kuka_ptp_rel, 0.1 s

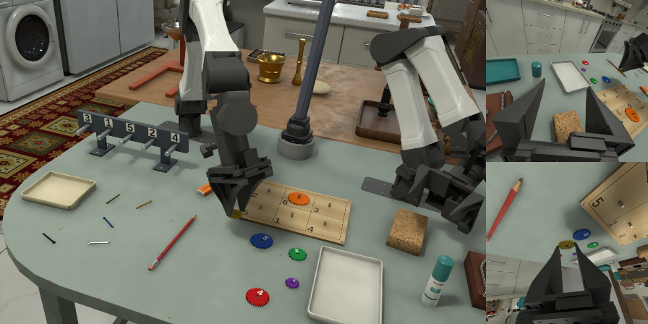R joints 40 25 88 40 80 -20, 396 4 62, 22 42 -88, -89 46 0, 28. L joints -61 -34 167 25 16 115, 280 339 129, 89 -37 -26, -37 -93 4, 75. Camera 993 263 544, -80 -33 -50, -42 90 7

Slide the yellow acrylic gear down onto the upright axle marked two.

R: PTP_REL {A1 2.50, A2 -3.17, A3 4.40, A4 -1.47, A5 1.17, A6 2.21}
R: GRIP(18.3)
